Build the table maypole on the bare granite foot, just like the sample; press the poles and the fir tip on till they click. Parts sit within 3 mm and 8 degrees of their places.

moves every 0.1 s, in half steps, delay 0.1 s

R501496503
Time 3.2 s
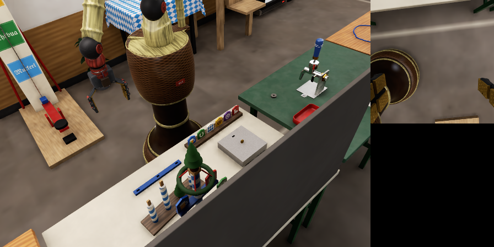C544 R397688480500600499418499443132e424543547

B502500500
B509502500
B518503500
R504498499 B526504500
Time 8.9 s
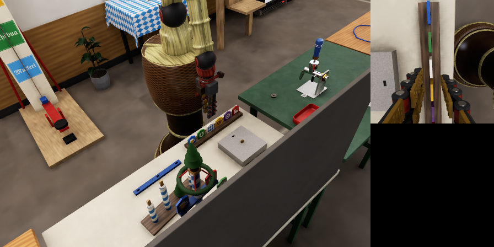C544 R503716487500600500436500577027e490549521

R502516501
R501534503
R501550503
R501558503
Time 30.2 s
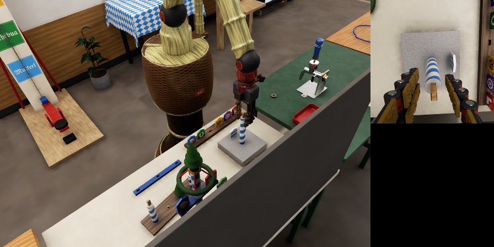C544 R539704459500600501438499578042e505554515

hold
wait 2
R497488501
R497478501
R497466501
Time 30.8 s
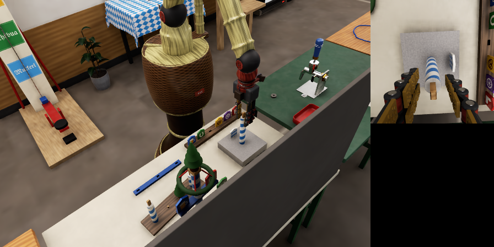C544 R539702459500600501438499578042e504553516

R496460501500500500504
R486466491
R472480482
R451492469
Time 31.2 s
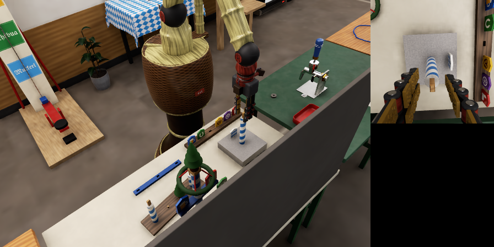C544 R536696458500600501438499578043e501550518

R434496459
R418500456
R411506456
R406510458
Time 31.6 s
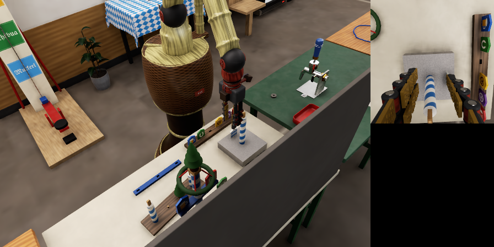C544 R520697448500600502438499578046e493550513

R406514460
R407518463
R406520465
R406522467
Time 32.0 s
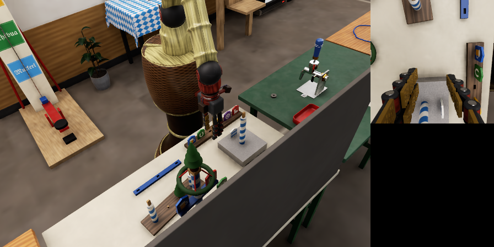C544 R499701440500600502438499578046e484554506

R407522469497498501500
R408526472
R408526472
R407530475
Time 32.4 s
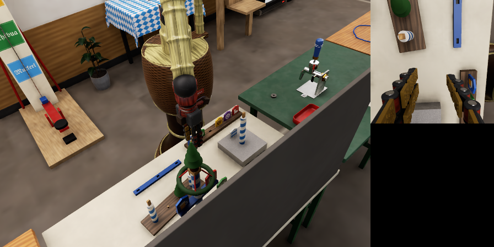C544 R478707433500600501437499578046e474559500

R406530477497498501500
R408532480
R410534480497498501500
R415534484
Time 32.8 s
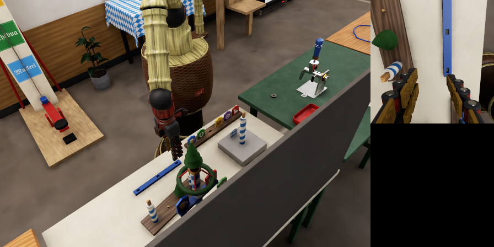C544 R458715427501600501436500577046e463565494

R422532487
R435526491
R451520494
R470512496
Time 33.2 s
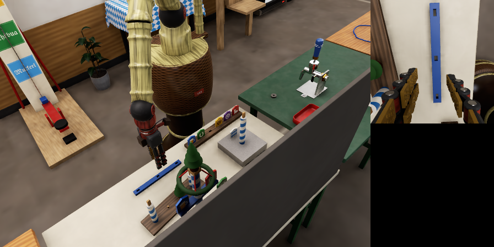C544 R443722425500600501436500577046e455571490

R483508501
R491502501
hold
hold
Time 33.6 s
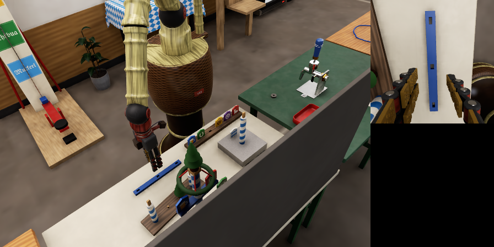C544 R440723424500600500436500577046e453573489

hold
hold
R501496503
R503496503
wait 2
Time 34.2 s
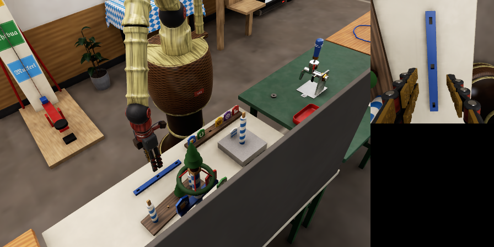C544 R441723425500600500436500577046e454573489

hold
R501504504
R501514504
R502530507
R500546506
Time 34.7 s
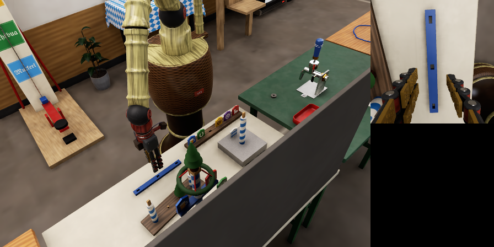C544 R441728425500600501436499577046e453575488

R500556506
R501556503498502499500
R501548504
R501536504
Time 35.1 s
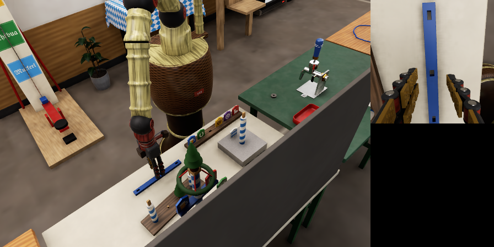C544 R441740425500600500437500578046e452584483

R501526503
R501522503
R501518503
R501514503
